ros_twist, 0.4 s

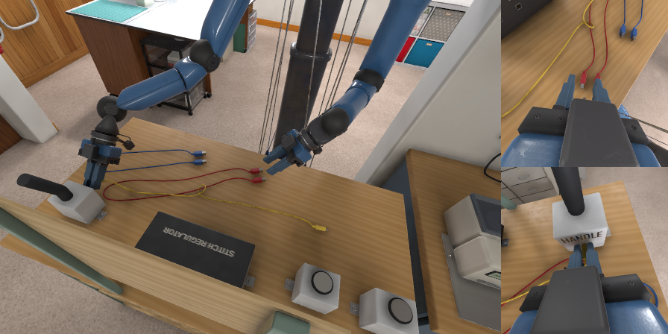R 626 -589 52, 75 -12 -66, -16 -99 0, 12. L 465 -93 82, 26 -67 -70, -93 -36 0, 36. Base. Camera 940 -109 632, -64 -6 -77, -17 98 6

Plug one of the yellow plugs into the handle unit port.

right_twist: {linear: {x: 0.029, y: 0.001, z: 0.001}, angular: {x: 0.00, y: 0.00, z: 0.00}}
right_gripper: {position: 0.000}
left_twist: {linear: {x: 0.000, y: 0.000, z: 0.000}, angular: {x: 0.00, y: 0.00, z: 0.00}}
left_gripper: {position: 0.036}
cmd_vel: {linear: {x: -0.001, y: 0.000}, angular: {z: -0.005}}
